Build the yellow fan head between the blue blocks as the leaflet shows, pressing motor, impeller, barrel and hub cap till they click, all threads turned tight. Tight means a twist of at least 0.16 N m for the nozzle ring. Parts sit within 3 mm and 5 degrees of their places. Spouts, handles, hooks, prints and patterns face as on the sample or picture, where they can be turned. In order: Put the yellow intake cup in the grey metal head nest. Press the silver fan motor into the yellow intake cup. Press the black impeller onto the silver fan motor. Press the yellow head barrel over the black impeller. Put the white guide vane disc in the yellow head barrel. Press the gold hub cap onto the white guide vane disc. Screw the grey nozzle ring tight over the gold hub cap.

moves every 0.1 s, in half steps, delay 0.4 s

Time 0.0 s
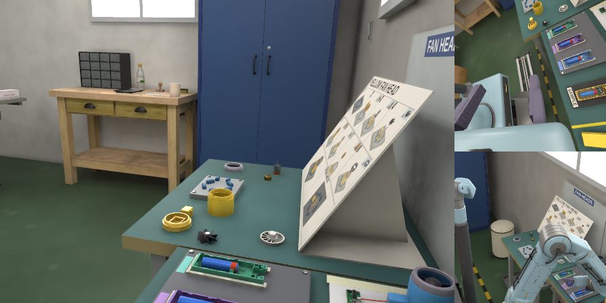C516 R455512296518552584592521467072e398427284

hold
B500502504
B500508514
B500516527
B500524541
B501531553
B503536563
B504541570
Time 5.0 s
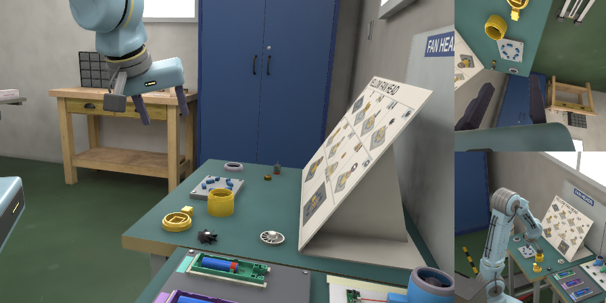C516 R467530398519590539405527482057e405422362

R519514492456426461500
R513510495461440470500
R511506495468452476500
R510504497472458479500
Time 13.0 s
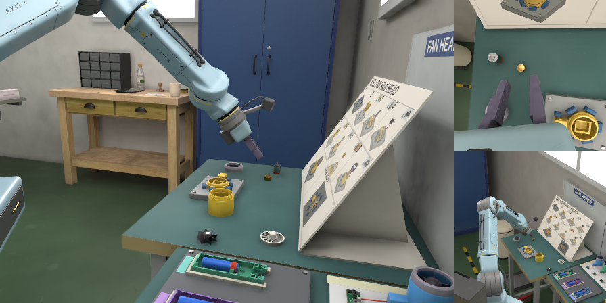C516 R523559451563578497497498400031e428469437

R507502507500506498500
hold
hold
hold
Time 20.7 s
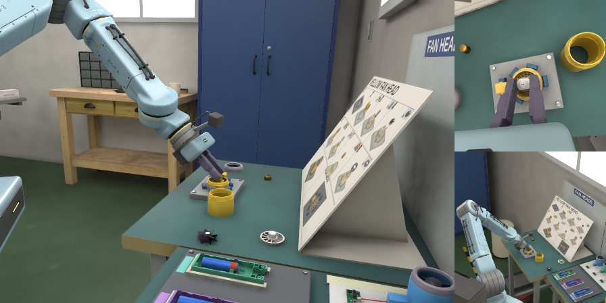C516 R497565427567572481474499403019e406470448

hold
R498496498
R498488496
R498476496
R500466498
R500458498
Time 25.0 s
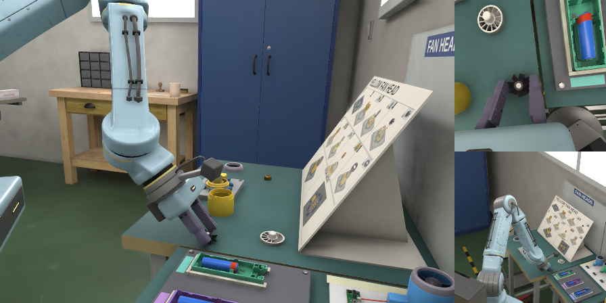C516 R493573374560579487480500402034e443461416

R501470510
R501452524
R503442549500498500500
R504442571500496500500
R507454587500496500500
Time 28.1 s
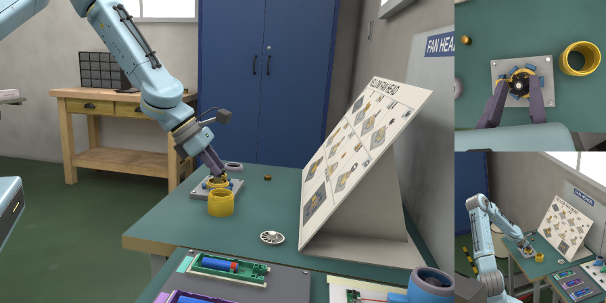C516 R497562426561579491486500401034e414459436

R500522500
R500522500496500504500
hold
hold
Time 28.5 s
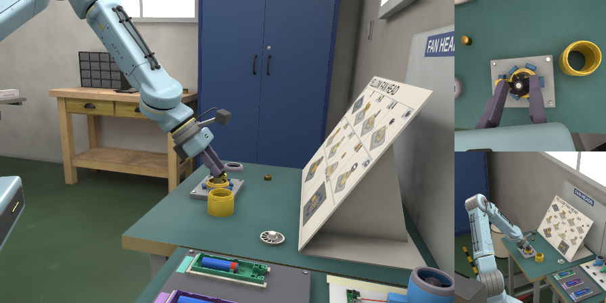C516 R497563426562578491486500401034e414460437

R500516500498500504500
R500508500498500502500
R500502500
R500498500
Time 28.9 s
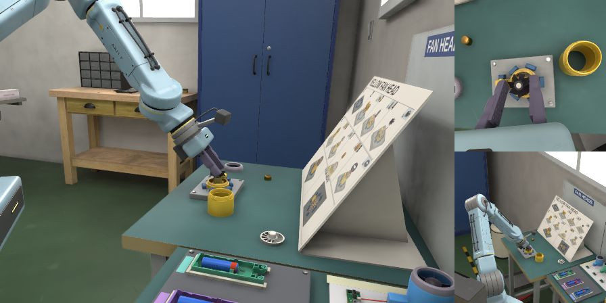C516 R497563426562578491486500401034e414460437

R500496500
R500494500
hold
hold
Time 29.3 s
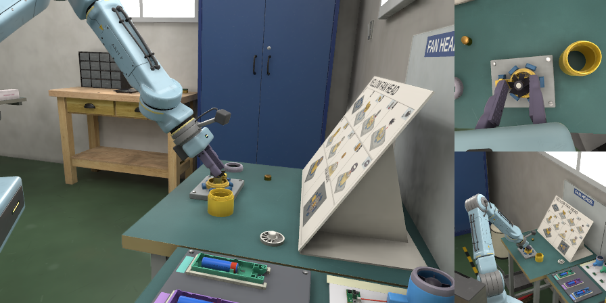C516 R497563426562578491486500401034e414460437

hold
R500504500
R500506500500500500510
R500504498500500500507
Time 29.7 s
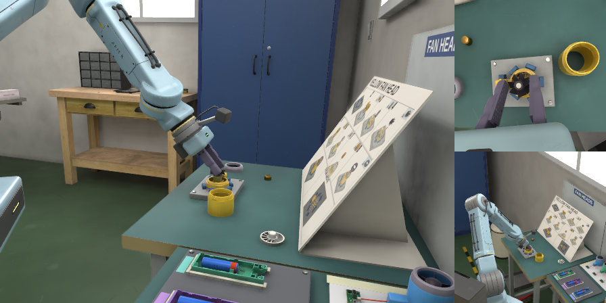C516 R497562426561579491486499401034e413459437

hold
hold
hold
hold
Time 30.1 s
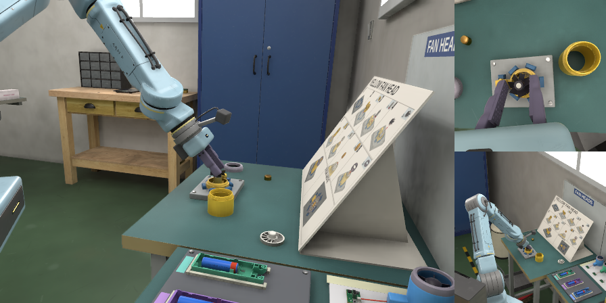C516 R497562426561579491486499401036e414459437

R500496500
R498490498
R498476496
R500464496
R501456490
R500454480500504500515
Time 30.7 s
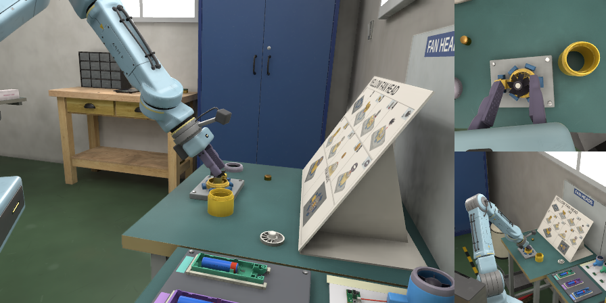C516 R497562426561579491486499401041e414459437

R501458454500508500500
R504470430500508498500
R506496410500510498500
R504522410500510498500e541502478
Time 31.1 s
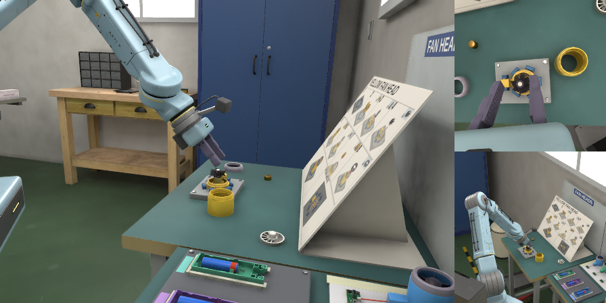C516 R497555425561578491486499401041e412454433

R504542430500510498500e545520495
R501550454500508498500e541532511
R500540482500504500500e527530515
R501524494e515518512
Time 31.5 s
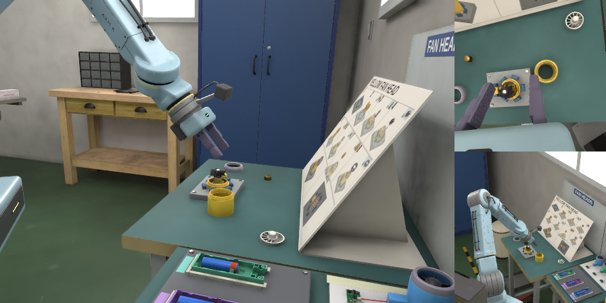C516 R497549411561578487480500402056e413448426

R500510498
hold
hold
hold
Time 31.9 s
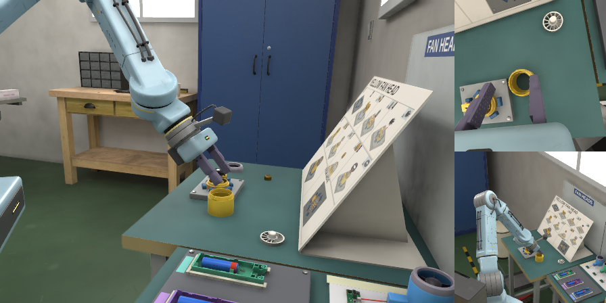C516 R498558400561577484475500403056e421453427

R500504500
R500510500
R500520500
R500526500
R500522500
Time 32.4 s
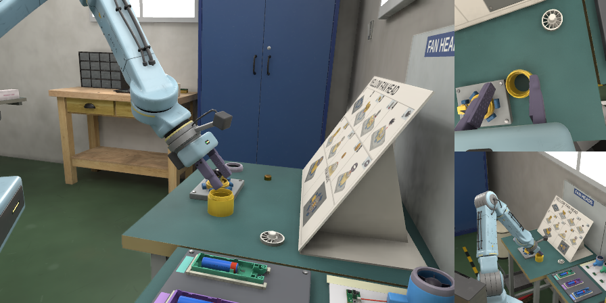C516 R498559400561578484474500403056e422454427

R500512500
R500506502
hold
R500500500
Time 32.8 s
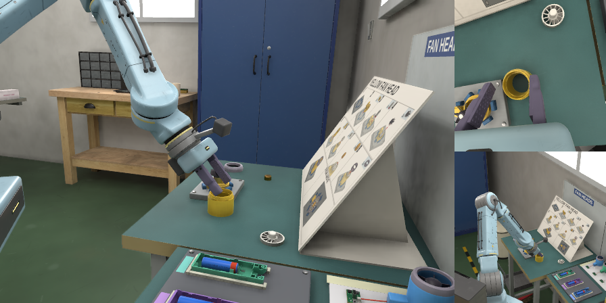C516 R498563400561578484475500403056e424457429

R500498498500500500479
hold
R500500500
hold
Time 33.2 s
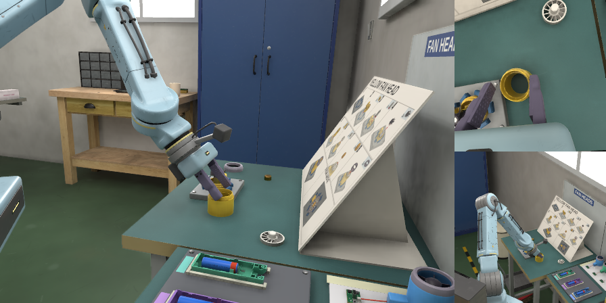C516 R498565400561578484474500403056e425459430

hold
hold
hold
hold
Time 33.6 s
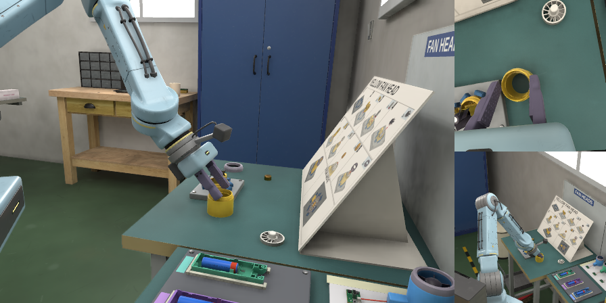C516 R498565400561578484474500403045e425458430

R500496500
R500488502
R500470504
R499452512500498500500
R499438532500494500500
R498434554500492500500
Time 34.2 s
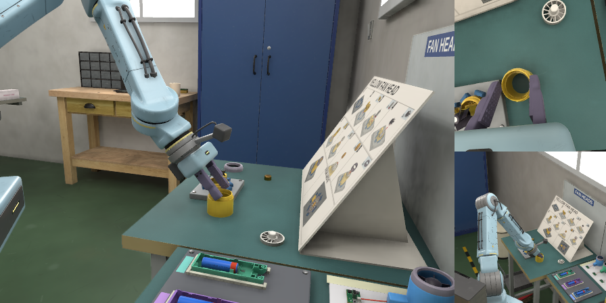C516 R498565400561578484475500403044e424458430

R496448574500490500500
R495466584500490500500
R495486578500490500500
R497500562500492500500
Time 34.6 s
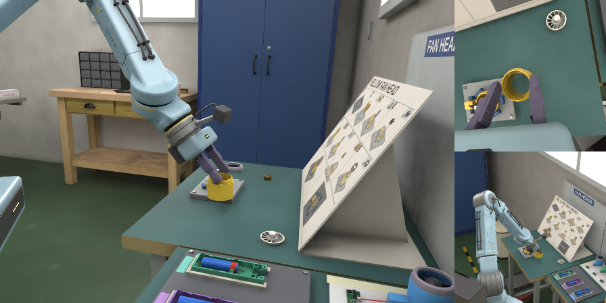C516 R498555404561578485476500403044e418451427

R500506538500494500500
R500504518
R499502506
hold
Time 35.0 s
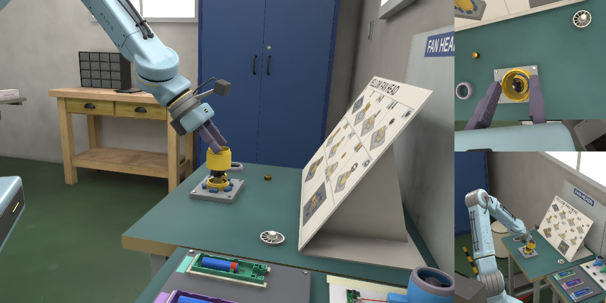C516 R497547420562578490484500401044e409448428

R500500502
hold
R500500500
R500504498
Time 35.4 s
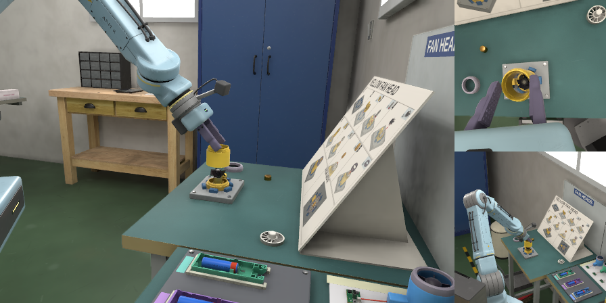C516 R496548425562578491486500401044e408449430

R502510498
R502520500
R500528500
R500532498
R500530498
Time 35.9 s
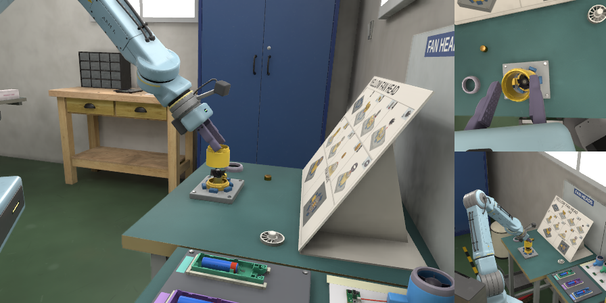C516 R496548425562578491486500401044e408449430

R500526498
R500522500
R500516500
R500512500
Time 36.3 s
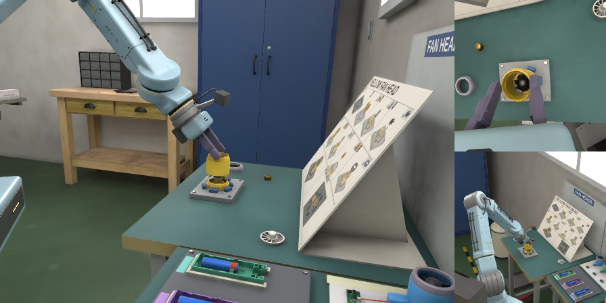C516 R497554425562578491486500401044e410453433

R500510500
R500514500498500502500
R500518500
R500522500496500502500
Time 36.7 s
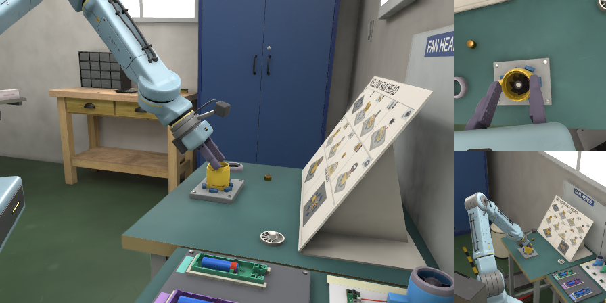C516 R497559425562578491486500401044e412457435

R500524500
R500526500496500504500
hold
hold
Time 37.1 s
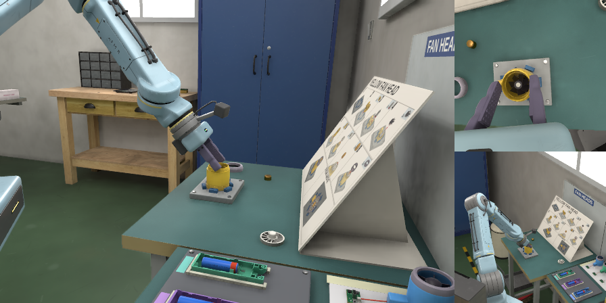C516 R497559425563577492486501401044e412457436

R500518500
R500510500498500504500
R500502500
R500496500
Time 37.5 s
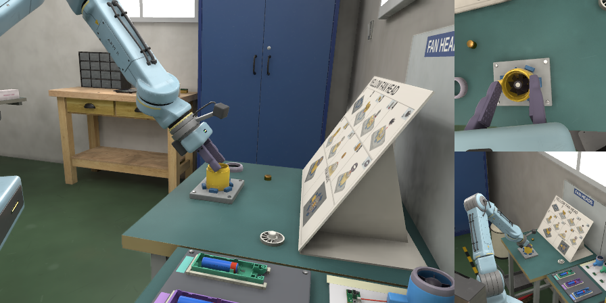C516 R497559425564577492486501401044e412458437

R500494500
hold
hold
R500498502
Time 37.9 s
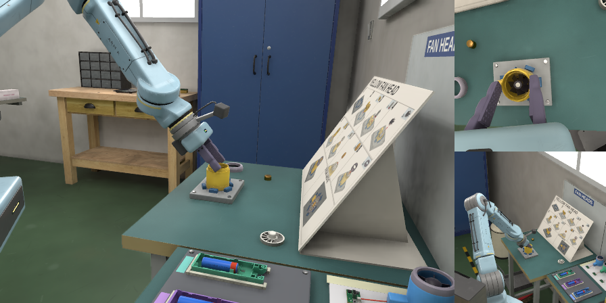C516 R497559425563577491486500401044e412457436

hold
hold
R500504500
R500506500500500500510
R500504500500500500508
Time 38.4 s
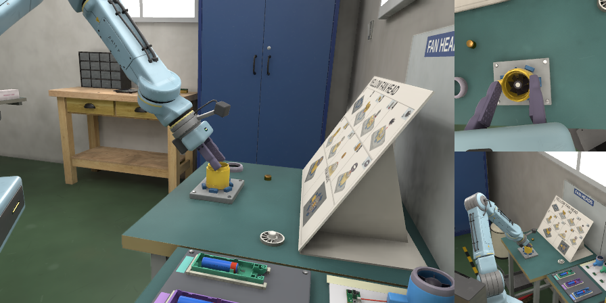C516 R497558425562578491486500401044e412457436

hold
hold
hold
R500502500
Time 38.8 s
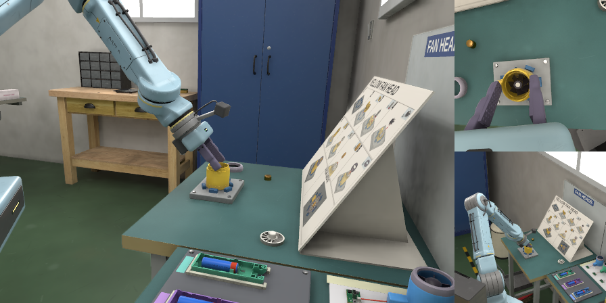C516 R497559425562578491486500401044e412457436

hold
hold
R500500500
hold
R500496498
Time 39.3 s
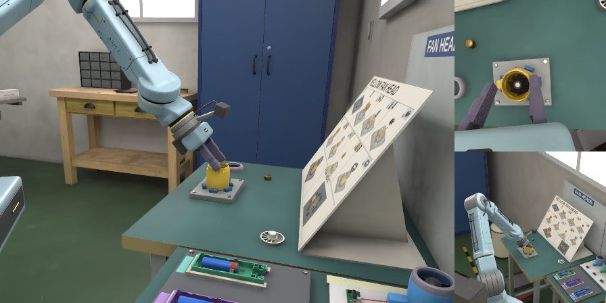C516 R497559425563578491486500401052e412457436

R500488496
R500476496
R501466492
R511462475500502498500
R523462452500504498485
R536472431500504500500
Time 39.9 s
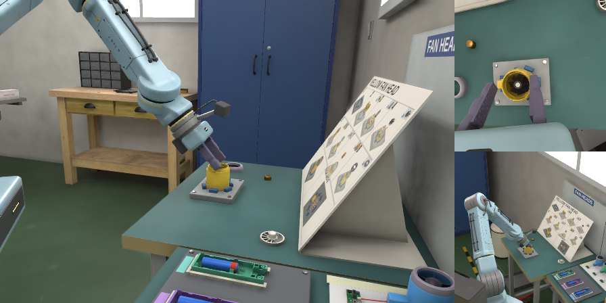C516 R497558425563578491486500401052e412456435

R545482416500504500470
R550494407500504498500
R548502407500504498500e565494443
R546514410498504500500e566504445
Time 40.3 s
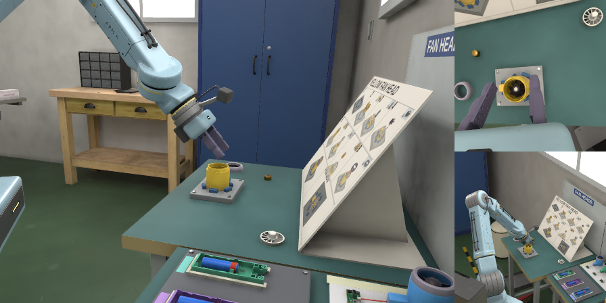C516 R499550419563577490485500401052e412450429

R548526409498504498500
R545542416500504498500
R538554428500504498500
R526558447
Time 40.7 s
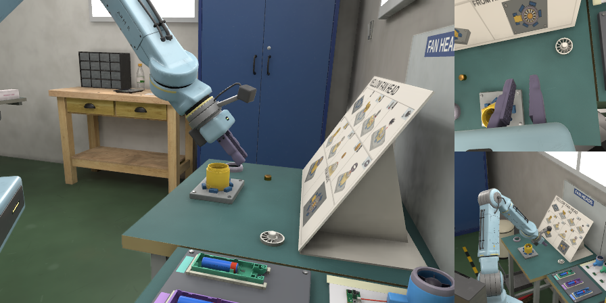C516 R509548401563577489482500402022e424447418

R518556466500502500500
R510536483
R503520494
R498508500
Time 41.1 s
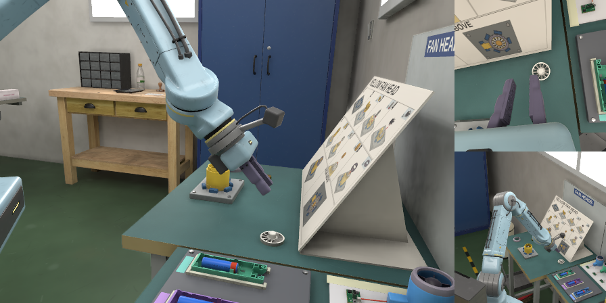C516 R519557383564576486479500402022e440453409

hold
hold
hold
R500504500
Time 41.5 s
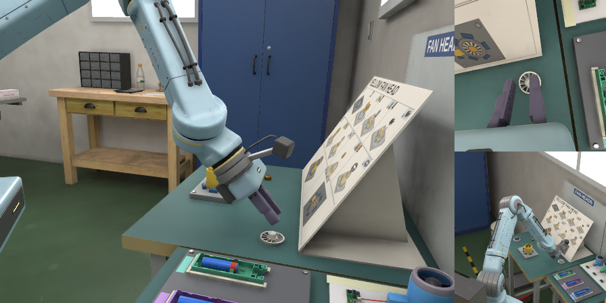C516 R521565378564576486478500402022e447460409

R502510500500502500500
R502520500
R500528500
R500522500
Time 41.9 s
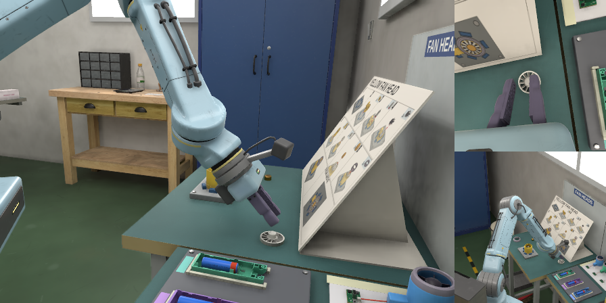C516 R521566378564576486478500402022e447460409

R500514502
hold
hold
R502500500500500500487
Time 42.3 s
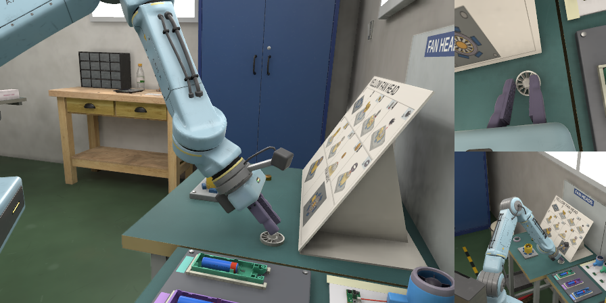C516 R521570378563576485477500403022e449464410

hold
R500500500
hold
R500500500500500500496
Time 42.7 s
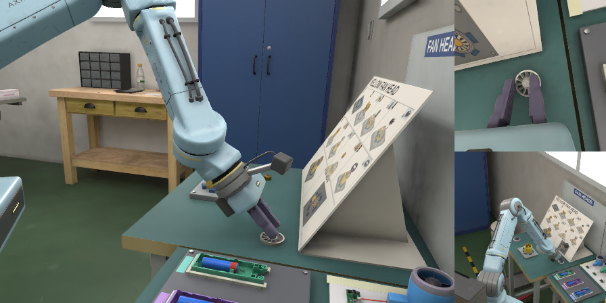C516 R521571378563576485477500403022e450465411

R500500500
hold
hold
R500494500
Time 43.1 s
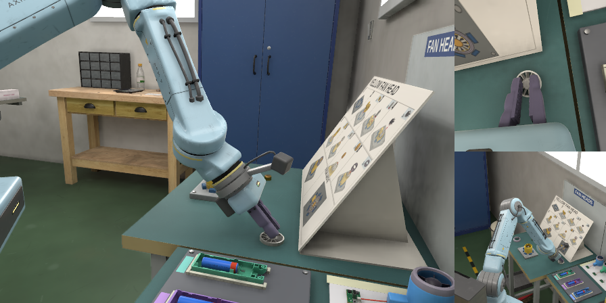C516 R521571378563576485477500403011e450465411

R500484502
R495462511
R487444525500498500500
R477434546500496500500
R469434567500496500500
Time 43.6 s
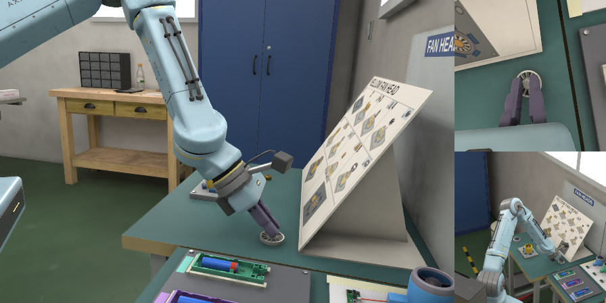C516 R521570378563576485477500403011e450465411

R460444586500496500500
R456460592500496500500
R457474596500496500500
R455484600500496500500
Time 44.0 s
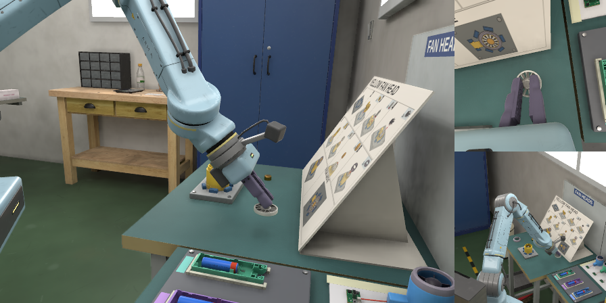C516 R518558385564576487479500402011e442456411

R453494601500496500500
R455502596500496500500
R460508586500496500500
R468512571
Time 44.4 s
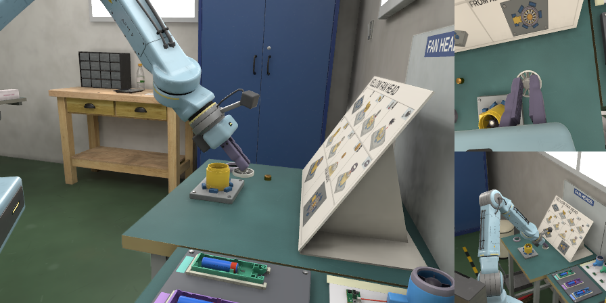C516 R508550405564576489482500402011e425450421

R481510546500498500500
R489506523
hold
R500502502
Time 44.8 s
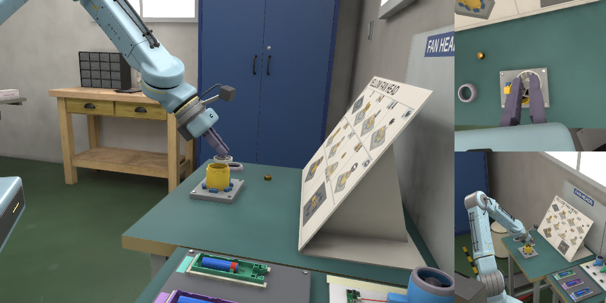C516 R499551425565576490485500401011e411453432

hold
hold
R500502498
R500508498
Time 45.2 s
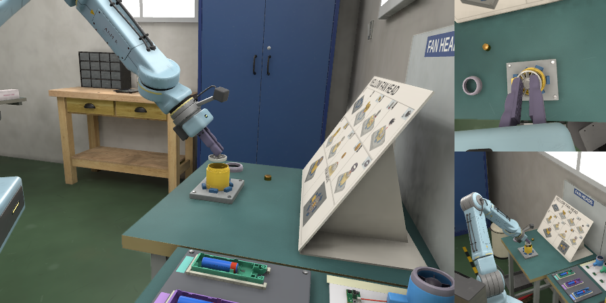C516 R497552429565576491486500401011e407455436

R502516498
R502520498498500500500
R500518498
R500514500
R500510500
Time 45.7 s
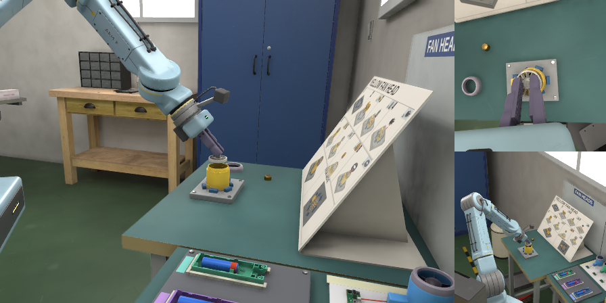C516 R497553429565576491486500401011e407455436

R500506500
R500504500
R500502500
hold
